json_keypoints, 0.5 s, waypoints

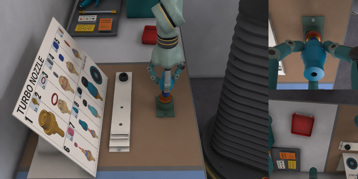R 446 81 1056, 0 0 -100, 0 100 0, 142, tips 0 -82 147, 71 41 147, -71 41 147. L 340 434 887, 0 0 -100, -55 -83 0, 38, tips 0 27 146, 22 -13 146, -24 -13 146. Base. Camera 79 1107 1526, 36 -64 -68, -89 -46 -4
{"right": {"points": [446.1, 81.6, 1176.5, 445.6, 0.4, 1056.6, 445.8, 162.5, 1056.4], "thumb": [0.0, -81.8, 146.7], "index": [70.7, 40.8, 146.7], "middle": [-70.7, 40.8, 146.7]}, "left": {"points": [340.3, 433.8, 1006.7, 323.8, 409.8, 886.7, 355.6, 457.8, 886.6], "thumb": [0.0, 27.2, 146.3], "index": [22.5, -12.9, 146.4], "middle": [-23.6, -13.4, 145.9]}, "base": [0.0, 0.0, 0.000]}

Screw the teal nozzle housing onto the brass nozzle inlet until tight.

{"right": {"points": [446.0, 81.5, 1176.6, 445.6, 0.3, 1056.7, 445.9, 162.4, 1056.6]}, "left": {"points": [340.3, 433.8, 981.6, 327.9, 416.0, 861.7, 351.4, 451.5, 861.5], "thumb": [0.0, 18.0, 143.2], "index": [11.1, -5.9, 141.4], "middle": [-12.6, -7.3, 141.2]}}
